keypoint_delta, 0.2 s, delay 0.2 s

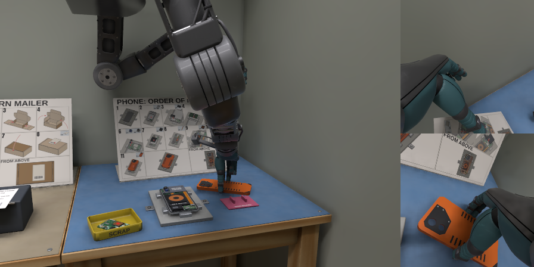R 76 351 939, -1 100 0, 24 0 97, 74, tips 15 3 125, 23 92 126, 6 92 125, -10 40 61. L 99 39 1106, 0 100 0, -95 0 -30, 96, tips 15 12 123, 21 -106 124, 4 -106 125, -13 -107 122. Base. Camera 368, 0 20 98, 100 -1 0

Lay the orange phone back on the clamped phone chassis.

R483463485497501517505500484t501516500i499490500m500492500r500501495 L500500500 B500500500
